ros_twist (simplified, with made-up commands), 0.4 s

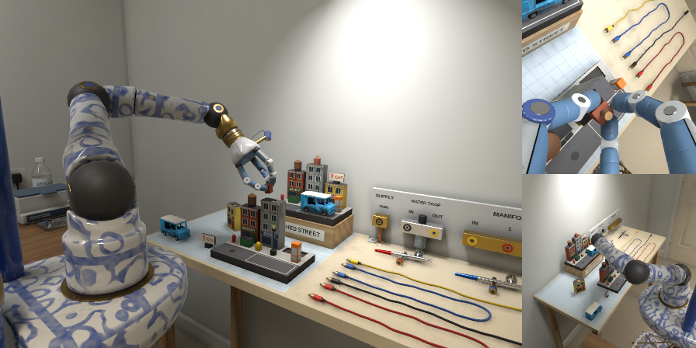R 502 -39 1008, 16 -66 -73, -89 -41 18, 16, tips 0 -18 146, 11 6 145, -14 9 146. Base. Camera -205 -575 1206, 77 61 -19, 62 -78 1

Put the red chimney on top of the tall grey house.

twist: {linear: {x: 0.004, y: -0.032, z: -0.025}, angular: {x: -0.02, y: -0.02, z: -0.05}}
gripper: {position: 0.001}
thumb: {thumb_x: 0.000, thumb_y: 0.000, thumb_z: 0.000}
index: {index_x: 0.000, index_y: 0.000, index_z: 0.000}
middle: {middle_x: 0.000, middle_y: 0.000, middle_z: 0.000}
cmd_vel: {linear: {x: 0.000, y: 0.000}, angular: {z: 0.000}}
